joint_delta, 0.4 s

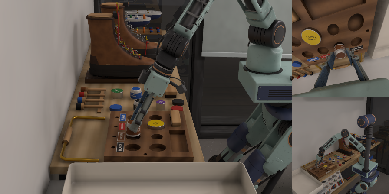R joints -42 39 3 93 -35 35 72, 530 373 84, 42 -1 -91, 2 100 0, 45. Torso joints 331. Base. Camera 537 1696 687, -3 -93 -37, -100 3 1

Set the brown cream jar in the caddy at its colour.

R499503498502498495502492 B500500500
